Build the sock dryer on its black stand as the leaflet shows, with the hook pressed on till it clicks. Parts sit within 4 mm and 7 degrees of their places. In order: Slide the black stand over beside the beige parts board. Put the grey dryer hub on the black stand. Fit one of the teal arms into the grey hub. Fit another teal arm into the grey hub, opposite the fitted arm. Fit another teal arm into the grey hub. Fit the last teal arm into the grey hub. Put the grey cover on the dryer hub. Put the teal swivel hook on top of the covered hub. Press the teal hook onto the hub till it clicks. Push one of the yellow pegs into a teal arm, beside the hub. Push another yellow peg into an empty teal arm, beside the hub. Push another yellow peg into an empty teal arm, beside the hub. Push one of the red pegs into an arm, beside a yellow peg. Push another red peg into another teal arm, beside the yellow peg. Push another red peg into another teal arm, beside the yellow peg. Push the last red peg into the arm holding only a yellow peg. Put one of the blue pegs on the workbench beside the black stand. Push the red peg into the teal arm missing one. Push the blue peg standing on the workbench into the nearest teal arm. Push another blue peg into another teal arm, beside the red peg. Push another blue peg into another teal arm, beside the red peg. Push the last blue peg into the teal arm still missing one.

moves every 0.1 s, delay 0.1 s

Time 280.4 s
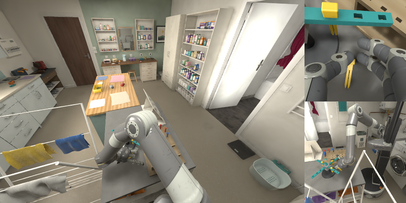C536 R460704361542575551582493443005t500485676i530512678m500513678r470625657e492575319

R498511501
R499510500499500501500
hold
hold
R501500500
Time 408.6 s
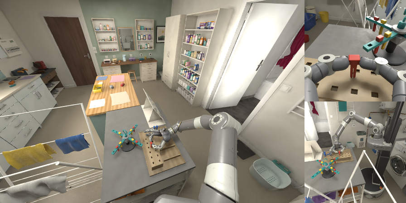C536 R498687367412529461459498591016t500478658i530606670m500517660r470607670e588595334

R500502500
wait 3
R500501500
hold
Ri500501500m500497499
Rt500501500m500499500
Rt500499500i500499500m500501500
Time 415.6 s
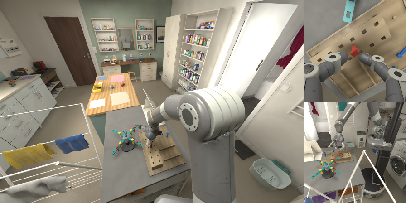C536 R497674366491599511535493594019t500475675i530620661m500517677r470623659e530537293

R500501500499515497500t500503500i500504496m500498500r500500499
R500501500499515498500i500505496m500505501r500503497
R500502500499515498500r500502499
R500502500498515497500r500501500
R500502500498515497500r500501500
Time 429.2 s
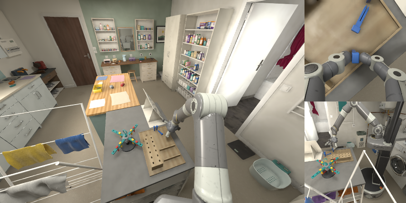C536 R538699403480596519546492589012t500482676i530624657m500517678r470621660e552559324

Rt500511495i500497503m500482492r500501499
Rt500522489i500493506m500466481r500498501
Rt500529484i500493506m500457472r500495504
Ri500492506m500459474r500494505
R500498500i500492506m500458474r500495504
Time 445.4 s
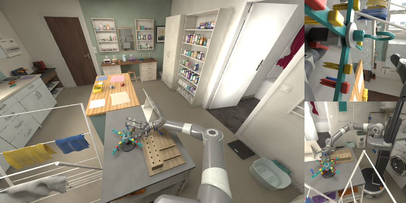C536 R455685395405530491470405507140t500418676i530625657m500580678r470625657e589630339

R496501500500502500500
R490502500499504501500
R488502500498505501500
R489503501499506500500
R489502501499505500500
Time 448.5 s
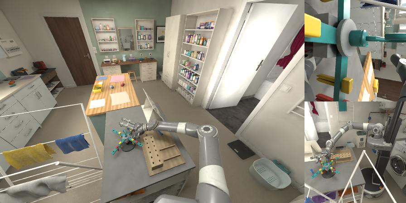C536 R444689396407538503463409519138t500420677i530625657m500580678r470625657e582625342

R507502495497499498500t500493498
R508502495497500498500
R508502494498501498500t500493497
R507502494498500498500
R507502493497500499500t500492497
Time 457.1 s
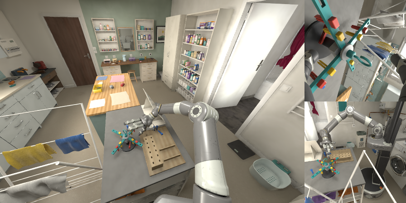C536 R465669385428561467450421463140t500417676i530625657m500580678r470625657e558573334

R500481495501514488500
R499491494501517492500
R499496495501518494500
R498497494501518494500
R497498493501516494500
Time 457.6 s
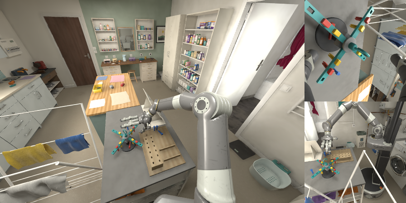C536 R465662383434575490428434481140t500417676i530625657m500580678r470625657e553554319

R497498494500516494500
R497497495499517494500
R497497494499518494500
R496498493499518494500
R496498493498519494500
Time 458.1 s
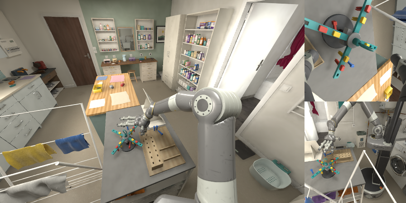C536 R464661380443582509419442509140t500417676i530625657m500580678r470625657e544543307

R496499494497519493500
R496499493497519494500
R496498493498519497500
R496499492499519499500
R495500490500519502500
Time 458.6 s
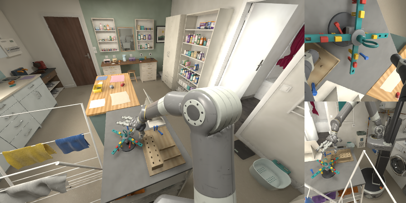C536 R462660377456587524424450542140t500417676i530625657m500580678r470625657e532537295

R493500489501519504500
R494501489502519505500
R494502490502519505500
R495502492502516504500
R495502493502513502500
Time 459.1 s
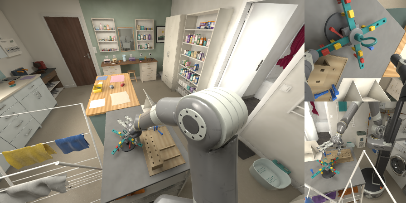C536 R459661372461583540449444565140t500417676i530625657m500580678r470625657e527534286

R496502493502512502500
R496502493502511502500
R497502495503510502500
R497503496503510502500
R497503495502510501500
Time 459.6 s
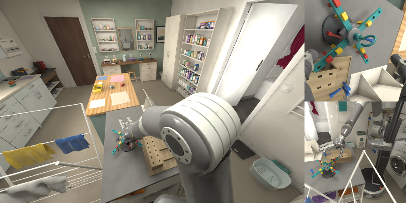C536 R457662369467579551466439572140t500417676i530625657m500580678r470625657e516534277

R497503495502511501500e476504482
R496504494503512502500e476505483
R497506495504514502500e474506482
R496508494505514503500
R495512492508515504500
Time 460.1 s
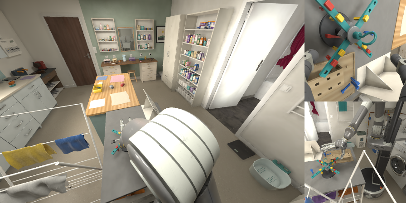C536 R455664366476575562486434574140t500417676i530625657m500580678r470625657e505537269

R496516493511515505500
R496519494513514505500
R496521497514514505500
R497521499515513504500
R498520501514512502500
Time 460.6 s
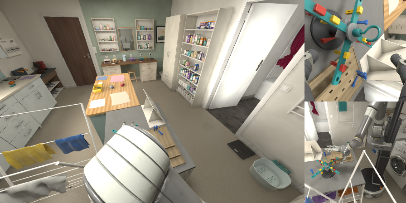C536 R453674364492555583515418555140t500417676i530625657m500580678r470625657e485549268

R499519502513511501500
R499518504511507500500
R499517506508503500500
R500515508506501500500
R500513507505500500500
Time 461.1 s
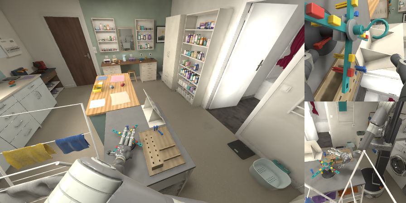C536 R453682367501539592521410538140t500417676i530625657m500580678r470625657e467567265

R499508505503499500500
R500503502
hold
hold
R501501501500500499500
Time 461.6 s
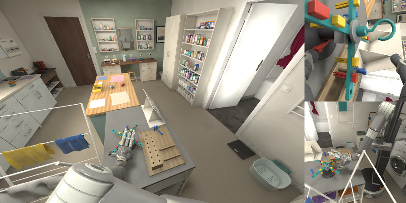C536 R453685369501536593521409535140t500417676i530625657m500580678r470625657e464570265

R502502506500497497500
R503502512500494496500
R504503514500492495500
R503503514501492495500
R502501514
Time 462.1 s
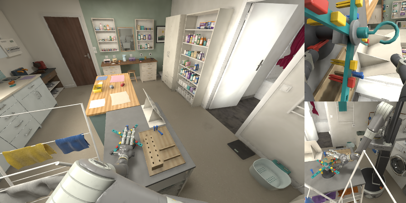C536 R454687375494535593510407536140t500417676i530625657m500580678r470625657e464572270

R500501513
R499501513
R499501512
R499501511
R500503509
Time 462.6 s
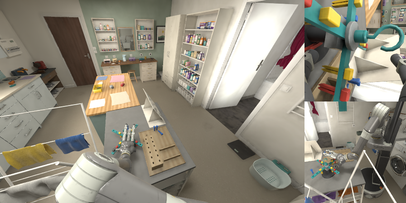C536 R454687381493535593509407536140t500417676i530625657m500580678r470625657e464574275

R500505505
R499505502
R500503500
R501502499
R501502496t500497500
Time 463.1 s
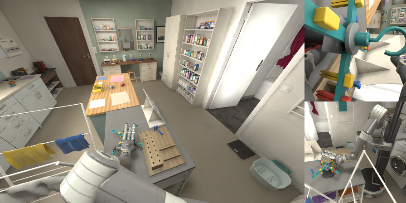C536 R453689383493535593509407536138t500420676i530625657m500580678r470625657e463576276

R501501492t500496499
R501501490t500495499
R501501489
R501502489t500494498
R501502489t500494498
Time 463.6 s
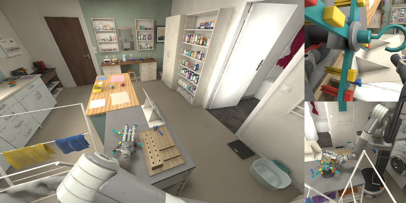C536 R454689379493535593510407535137t500420677i530625657m500580678r470625657e463575273

R501502489t500493498
R501503489t500491498
R500504490t500489497
R500505491t500487496
R499505490499499500500t500486496
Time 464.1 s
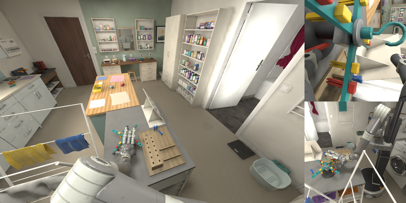C536 R454689375493534594509407535134t500424678i530625657m500580678r470625657e462575271

R499505490t500485495
R499505491t500483495
R499505491t500482494
R499505492t500481494
R499504495t500484494
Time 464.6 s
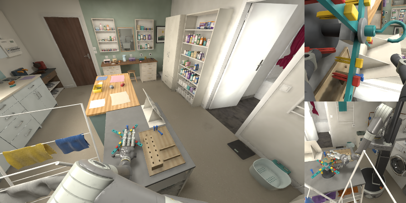C536 R454690370492535593509407536138t500419676i530625657m500580678r470625657e462574268

R501504498t500486495
hold
R501502501t500493498
Rt500498499
Rt500508503
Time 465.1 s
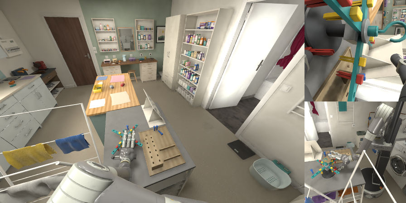C536 R455691369492536593509407537152t500406672i530625657m500580678r470625657e462574268

Rt500511504
Rt500511504
Rt500511504
Rt500509503
Rt500508502
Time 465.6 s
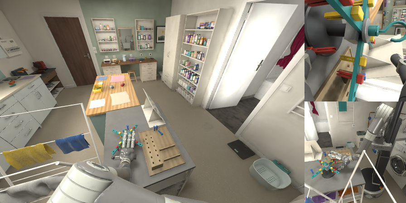C536 R455691369492536593509408537143t500415675i530625657m500580678r470625657e462574268

Rt500507502
hold
hold
Rt500502500
Rt500500499
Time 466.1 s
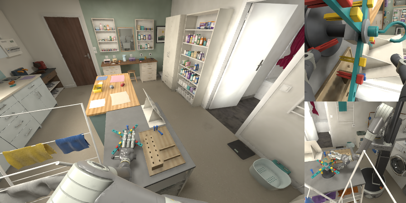C536 R454690369492537593509408537136t500421677i530625657m500580678r470625657e463573268

Rt500499500
R501500502t500498500
R501499502t500497500
R500499502
R500498501t500497499
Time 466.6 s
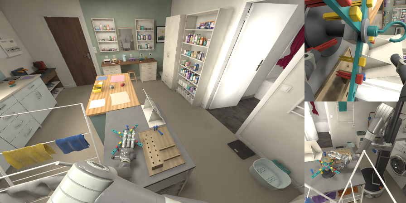C536 R455690369492536593509407537138t500420677i530625657m500580678r470625657e463573268

R500498501
R501498501
R501497500
R500497500501501500500
R500496502
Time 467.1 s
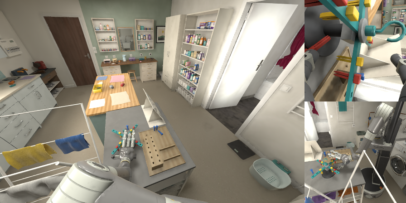C536 R455689369493535593509407536140t500418676i530625657m500580678r470625657e463573267

R500495503
R500495504
R500496504
R500497503
hold
